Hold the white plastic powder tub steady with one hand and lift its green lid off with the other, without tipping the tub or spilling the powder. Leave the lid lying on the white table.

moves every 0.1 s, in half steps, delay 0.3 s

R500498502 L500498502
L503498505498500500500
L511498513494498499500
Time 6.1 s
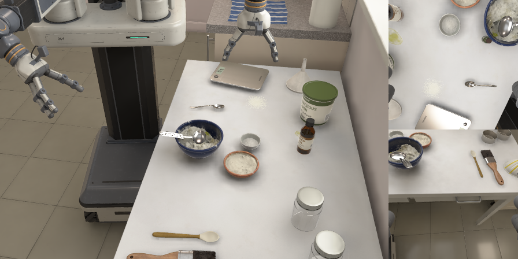C540 R415654463570565472478483404126t500425646i512574647m488574647e372616505 L544647505500600499400500499126t500575645i512426647m488426647e528593524

L527500532485496496500
L548504554474494495500
L563512574467492493500
L569520586463490492500
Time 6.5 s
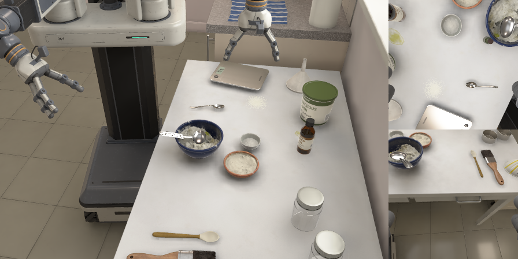C540 R415654463570565472478483404126t500425646i512574647m488574647e372616505 L545647506501600497400501498126t500575645i512426647m488426647e529593526

L568528590459488490500
L566532587459488490500
L564538587459488490500
L565542585461490492500
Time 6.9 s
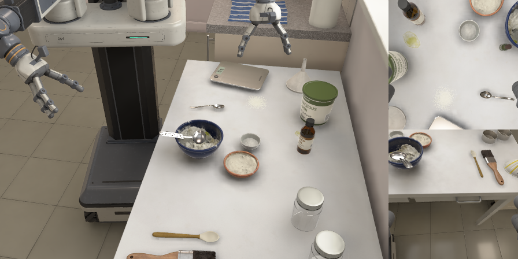C540 R415654463570565472478483404126t500425646i512574647m488574647e372616505 L558650520506596474400504492126t500575645i512426647m488426647e535597547

L563548584461490492500
L562552580461488490500
L561558576459488490500
L560562571459488490500
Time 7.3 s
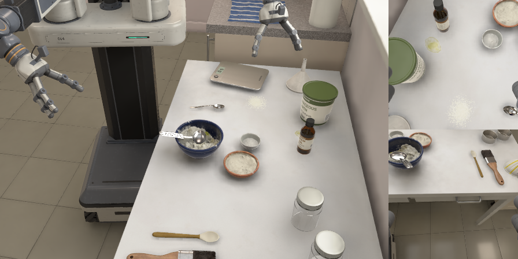C540 R415654463570565472478483404126t500425646i512574647m488574647e372616505 L572658536514585449402506483126t500575645i512426647m488426647e539609573

L560570565459488490500
L560576557461490490500
L557584542461490492500
L555590527461490492500
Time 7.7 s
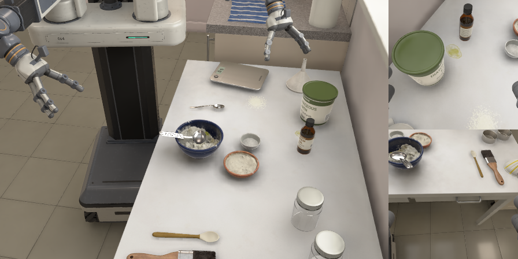C540 R415654463570565472478483404126t500425646i512574647m488574647e372616505 L585670551524566429404506473126t500575645i512426647m488426647e544626594

L548594506461488492500
L540590488463488491500
L528570480473492493500
L515542483483494496500
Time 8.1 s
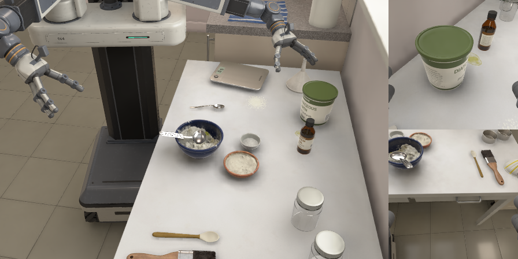C540 R415654463570565472478483404126t500425646i512574647m488574647e372616505 L597687558532543416406503465126t500575645i512426647m488426647e552650608

L505516489
L499504496
hold
hold
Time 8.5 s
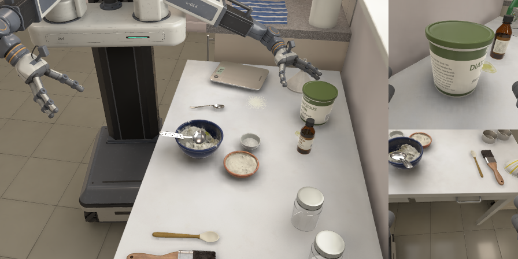C540 R415654463570565472478483404126t500425646i512574647m488574647e372616505 L602699555539526412408500460126t500575645i512426647m488426647e556671608

hold
hold
L498496500
L498494500498500500500
L498494500
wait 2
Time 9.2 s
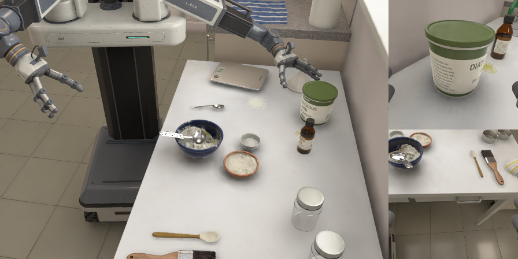C540 R415654463570565472478483404126t500425646i512574647m488574647e372616505 L602700554539526412408500460126t500575645i512426647m488426647e556672608

L501498496
L503502486
L509508465
L514516444
L524522424
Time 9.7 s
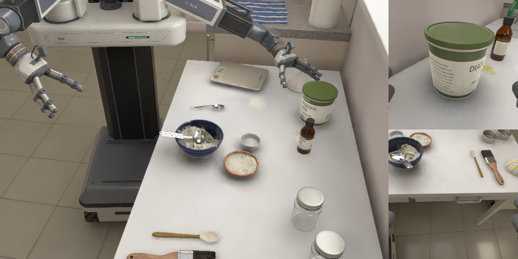C540 R415654463570565472478483404126t500425646i512574647m488574647e372616505 L602699554539526412409500460126t500575645i512426647m488426647e556672608

L529524412
L528522416
L524518432
L517512457
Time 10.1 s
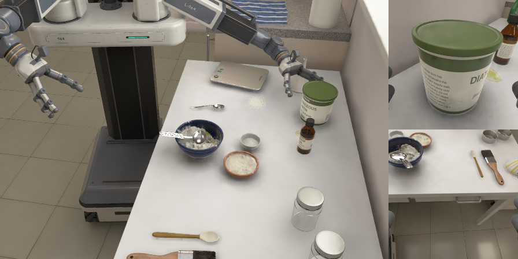C540 R415654463570565472478483404126t500425646i512574647m488574647e372616505 L606703542539526411408500460126t500575645i512426647m488426647e559675599

L510504478
L502500492
hold
hold
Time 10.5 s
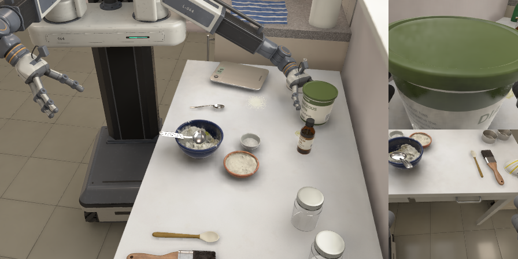C540 R415654463570565472478483404126t500425646i512574647m488574647e372616505 L611707529539526411408500460126t500575645i512426647m488426647e565679588

hold
hold
hold
L499498504
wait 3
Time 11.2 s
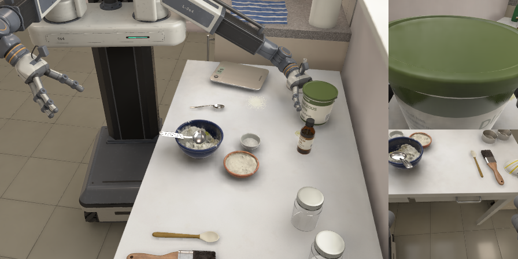C540 R415654463570565472478483404126t500425646i512574647m488574647e372616505 L611707529539526412408500460126t500575645i512426647m488426647e565680587

Lt500496500i500504500m500504500
Lt500495500i500505500m500505500
Lt500495500i500505500m500505500
Lt500496500i500504500m500504500
Lt500496500i500505500m500505500
hold
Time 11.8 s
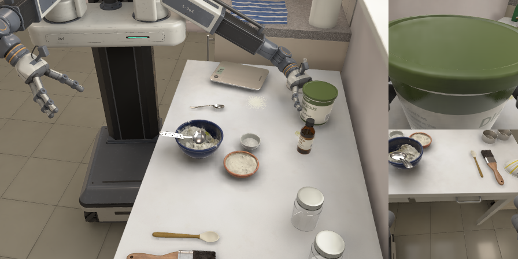C540 R415654463570565472478483404126t500425646i512574647m488574647e372616505 L611707529539526412409500460122t500570646i512431647m488431647e565680587

Lt500497500i500504500m500504500
Lt500497500i500504500m500504500
Lt500497500i500504500m500504500
Lt500497500i500504500m500504500
Lt500497500i500504500m500504500
Lt500497500i500504500m500504500
Lt500497500i500499500m500504500
Lt500502500i500499500m500504500
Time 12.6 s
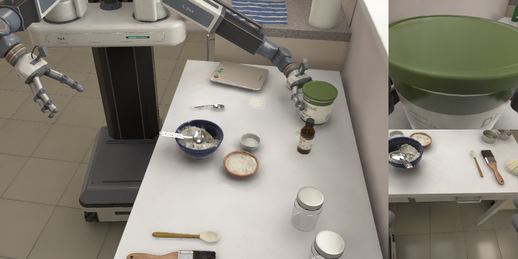C540 R415654463570565472478483404126t500425646i512574647m488574647e372616505 L611707529539526412409500460106t500563646i512440647m488440647e565680587

Lt500497500i500503500m500502500
Lt500490501i500508501m500506501
Lt500482501i500513501m500510501
Li500513501m500512501
Lt500483501i500515501m500514501
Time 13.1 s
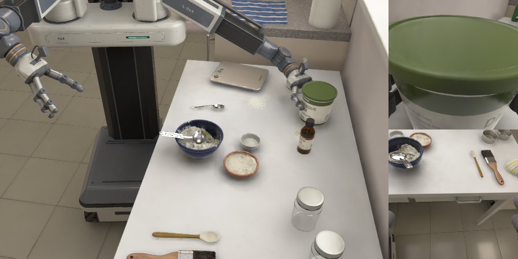C540 R415654463570565472478483404126t500425646i512574647m488574647e372616505 L611707529539526412409500460103t500562646i512441647m488443647e565680587

R503498503 Lm500514501
R512498509 L498494500t500484501
R536496522501498502500 L496486501t500484501
R559496534503496505500 L494478500500502500500
R583496546504496507500 L487466503500506500500
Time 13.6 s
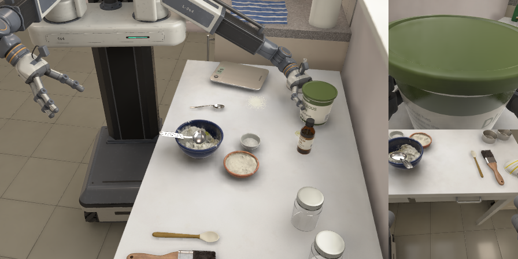C540 R416654463570565472478483404126t500425646i512574647m488574647e373616505 L611707529539526412409500460096t500558646i512444647m488445647e565680587

R596496554504496507500 L477456502500510500500
R605496558504496509500 L462454503500518500500
R607496559506496510500 L448462501500524500500
R607496559506494508500 L439474503500526500500
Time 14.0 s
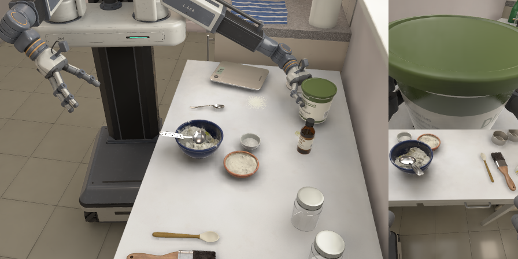C540 R429654470568568475480484403126t500425646i512574647m488574647e382615509 L609703529537526411408500462095t500557646i512445647m488446647e564677587

R605496558506494508500 L435484504498526500500
R604498560504494507500 L433492503498528500500
R606498560504496507500 L433496503500528500500
R607498559506496508500 L432496501500528500500
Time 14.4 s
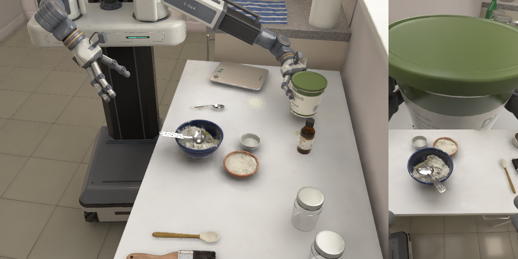C540 R450654482565573480484487402126t500425646i512574647m488574647e400612517 L598696529523526406403500476095t500557646i512445647m488446647e562671590

R605498558506494508500 L432496501500526500500
R605498558506494508500 L432498501500528500500
R604500560504496507500 L431496503500528500500
R606500560504496507500 L434496501500528500500
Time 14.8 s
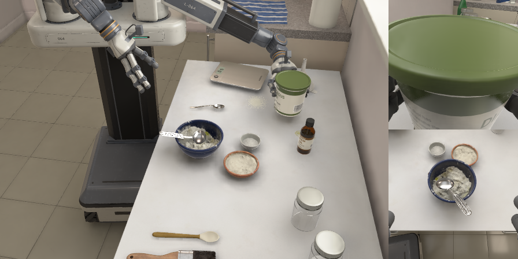C540 R472654493560578484488490401126t500425646i512574647m488574647e419610524 L585696530505526404400500495095t500557646i512445647m488446647e559670592

R607502559504494507500 L432496501500526500500
R605502558506494508500 L432496501500528500500
R605504558506494508500 L432496501498528500500
R605506558506496508500 L434496501500528500500
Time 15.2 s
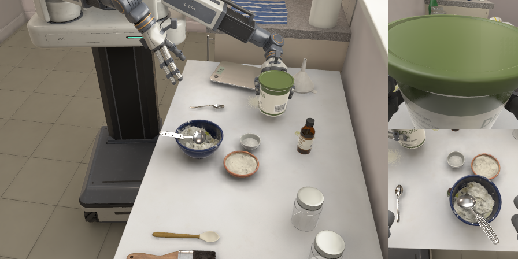C540 R493655505556582489492492401126t500425646i512574647m488574647e439608530 L571696530487526404401500513095t500557646i512445647m488446647e556670592

R605508558506496508500 L434496501500526500500
R603512556504496507500 L434496501500526502500
R601516555504494507500 L438496501500524502500
R587522545504494507500 L448498501500520500500
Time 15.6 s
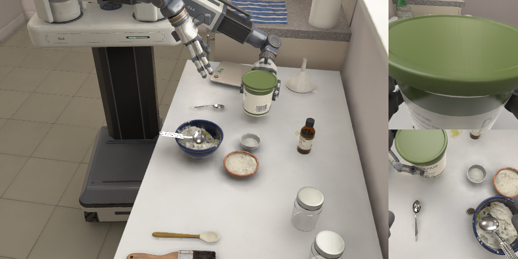C540 R515657517551586494495496400126t500425646i512574647m488574647e460607535 L557696530470526408405500532095t500557646i512445647m488446647e553670590

R570526534505496505500 L461496500500516500500
R541522519 L473496501500510500500
R518514509
R501504502500500500500 L494498500500502500500
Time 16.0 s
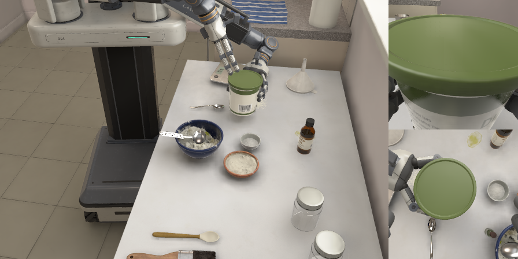C540 R534661527546589499499499400126t500425646i512574647m488574647e482609540 L546696530456526414411500545095t500557646i512445647m488446647e550669587

hold
R498498500
hold
hold
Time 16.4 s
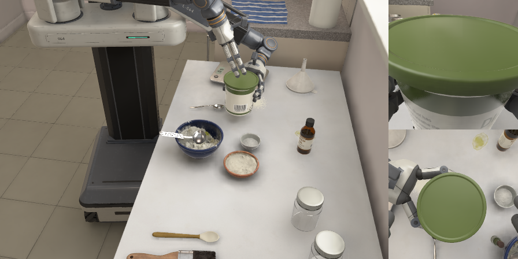C540 R538664529545589500499500400126t500425646i512574647m488574647e488611541 L543696530453526416413500548095t500557646i512445647m488446647e549669587

hold
R498496501
R496494501
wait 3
R500504502
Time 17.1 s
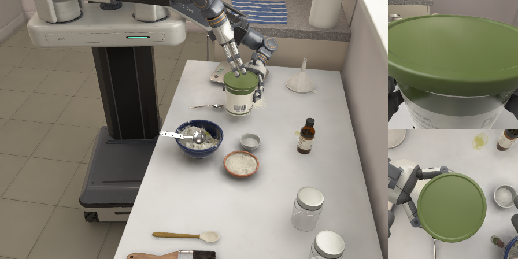C540 R538664529546589500500500400126t500425646i512574647m488574647e488611541 L543696530453526416413499549095t500557646i512445647m488446647e550669586

R505514503
R513540505
R517562506
R513570505
R505560503
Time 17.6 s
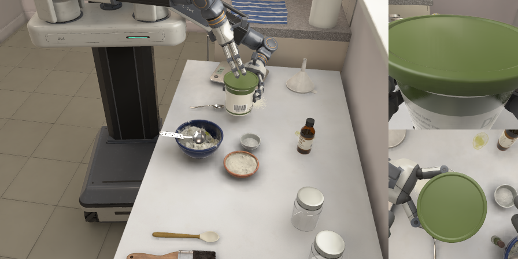C540 R538665529546589500500500400126t500425646i512574647m488574647e488612541 L543696530453526416413499549095t500557646i512445647m488446647e550669586

R500544502
R498530501
R498516501
R498506500
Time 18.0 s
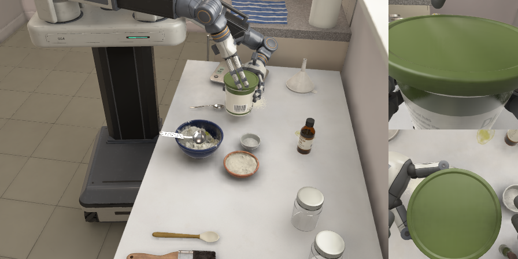C540 R541678530545589500499500400126t500425646i512574647m488574647e491623541 L543696530453526416413499549095t500557646i512445647m488446647e550669586

hold
hold
hold
Rt500505500i500495500m500495500
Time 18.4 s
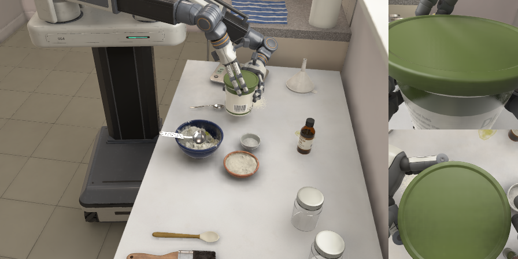C540 R541682530546589500500500400126t500425646i512574647m488574647e491627541 L543696530453526416413499549095t500557646i512445647m488446647e550669586

R498496501 L498498501
hold
Rt500504500i500496500m500496500
Ri500496500m500496500
Rt500503500i500496500m500496500
Rt500499500i500501500m500501500
Rt500505502i500496501m500497501 L500498500
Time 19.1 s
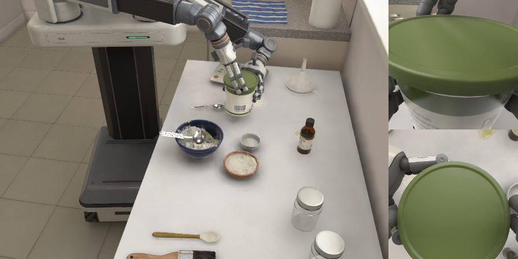C540 R541682530545589500499500400118t500431646i512567647m488566647e491627541 L543696530453526416413499549095t500557646i512445647m488446647e549669587

Rt500512503i500491502m500492502
Rt500518504i500486503m500487503
R496494501t500516503
R496490501t500517502i500486502m500487502
R498482501t500516502 L498498501
R498476500
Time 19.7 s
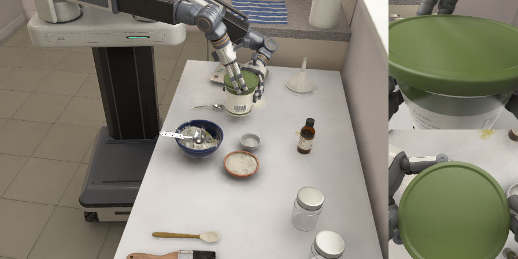C540 R541682530546589500499500400116t500433646i512566647m488565647e491627541 L543697530453526416413500549095t500557646i512445647m488446647e550670586

R498468501 L498500500
R498468500
R498466500 L498498500
R497468495
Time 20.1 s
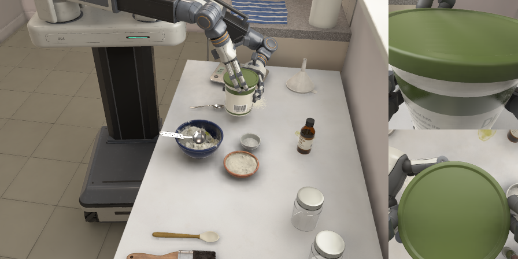C540 R541680530545589500499500400115t500433646i512565647m488565647e491625541 L543697530453526416413500549094t500557646i512445647m488446647e549670587

R498474493
R498482493
hold
hold
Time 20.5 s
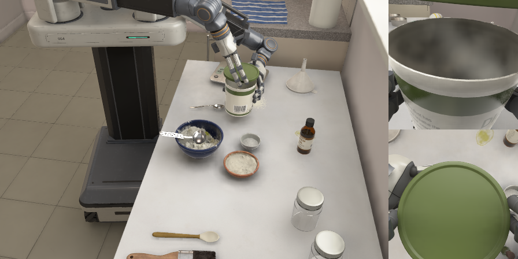C540 R541674529546589500499500400115t500433646i512565647m488564647e491620541 L543697530453526416413499549094t500557646i512445647m488446647e550670586

R498496500
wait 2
R498494501 L504498501498498500500
R498488500 L514498502500494500500
R498472500 L539496502500484500500
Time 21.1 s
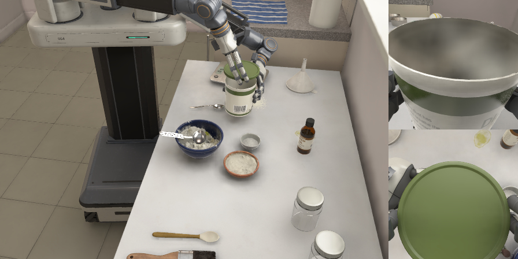C540 R541672528545589500499500400115t500433646i512565647m488564647e491618540 L543697530453526416413499549094t500557646i512445647m488446647e550670586

R499466496500500502500 L564496500500474500500
R499504496501500504500 L587498500500464498500
R500558494500498506500 L599498501500460498500
R500596494500498506500 L603498500500458498500
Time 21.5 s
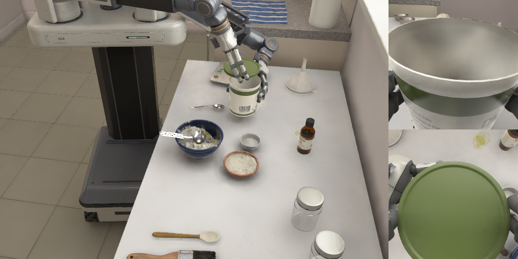C540 R541668528546589500499500400115t500433646i512565647m488564647e491616540 L549697530459526412409500542094t500557646i512445647m488446647e551670587

R500604494499500506500 L605498500500456500500
R499604496499500506500 L604496498500456500500
R499604498500500506500 L604496498500456500500
R499604498500500506500 L604496498500456498500
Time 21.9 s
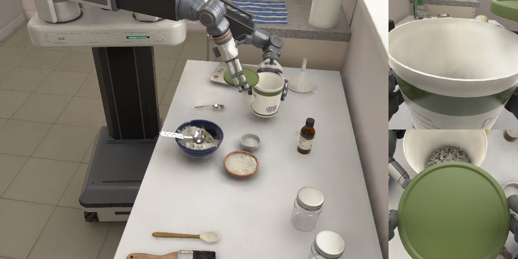C540 R541681527542591500500500400115t500433646i512565647m488564647e493622539 L569697530484526405401500517094t500557646i512445647m488446647e556670591

R499602498500500506500 L604498498500456498500
R498592500499498506500 L602508497500456500500
R498578500499498504500 L594520497500458500500
R498556500500500502500 L568534499500468498500
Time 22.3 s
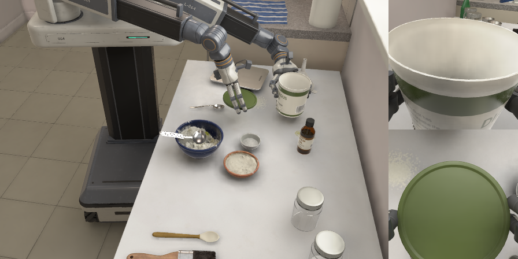C540 R541702526538593500500500400115t500433646i512565647m488564647e496640537 L591697529512526404401500487094t500557646i512445647m488446647e560671591

R498536501 L542540498500478498500
R498520501 L521534499
R500514502 L508524500500494500500
R500506500 L502512500
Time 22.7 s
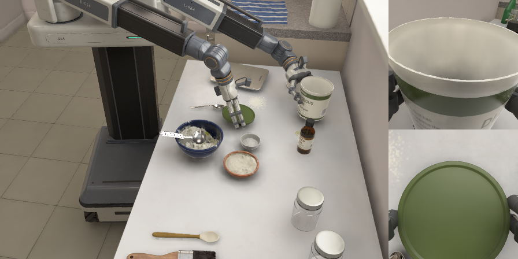C540 R541717526535594500501500400115t500433646i512565647m488564647e498653537 L609702529535526410407500463094t500557646i512445647m488446647e564674588

hold
L498500500
hold
hold
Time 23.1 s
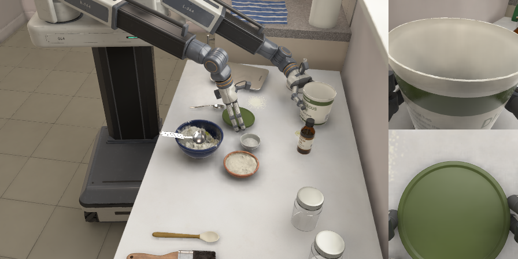C540 R541720526535594500501500400115t500433646i512565647m488565647e498656537 L611707529539526412409500460094t500557646i512445647m488446647e565680587

R498500500
Ri500486503m500488502
hold
hold
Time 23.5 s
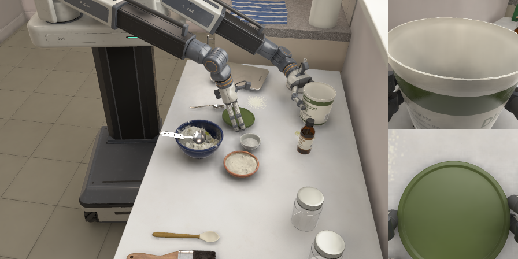C540 R541720526535594500501500400115t500433646i512565647m488565647e498656537 L611707529539526412409500460094t500557646i512445647m488446647e565680587

hold
L498496500
hold
hold
hold
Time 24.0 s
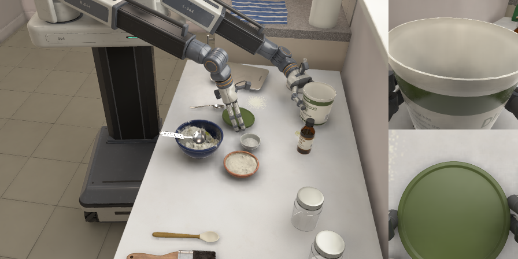C540 R541720526535594500501499400115t500433646i512565647m488565647e498656537 L611707529539526412409500460094t500557646i512445647m488446647e565680587

R498498500502500500500t500510502i500491502m500493502 Lt500490501i500507500m500507500
R498496500t500502500i500499500m500499500 Lt500498500i500501500m500501500
Rt500499500i500501500m500501500 Lt500501500i500499500m500499500
R498494501t500498500i500503500m500503500 Lt500503500i500498500m500498500
R498486501t500497500i500503500m500503500 Lt500503500i500497500m500497500
R498472501500500498500t500494500i500506500m500506500 L498498501t500506500i500494500m500494500
R496442499500500494500m500506500 L496496507t500515499i500485500m500485500
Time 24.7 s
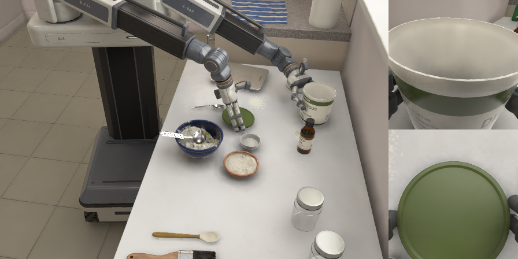C540 R541720526535594500501500400117t500432645i512567646m488566647e498656537 L611707529539526412408500460098t500559646i512443647m488445647e565680587

R492412500500500492500 L491494518t500513500i500490501m500486500
R484388500501500490500 L481482543t500508500i500490500m500489500
R475382500501500490500 L468470566t500503500
R469386500501500490500 L461454587m500498500
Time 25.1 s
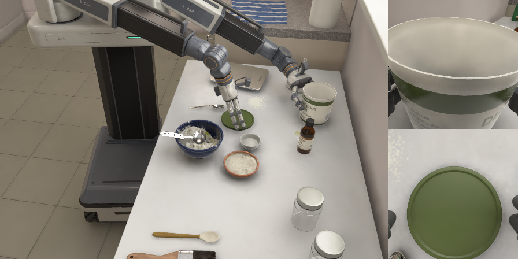C540 R541714526536593500501500400126t500426645i512573646m488572647e497652537 L611707529539526412408500460113t500566646i512436647m488437647e565680587

R467400502500500492500 L458446592
R475430502500500494500 L462442585
R484460500 L467444570t500499500
R494484499 L480458546
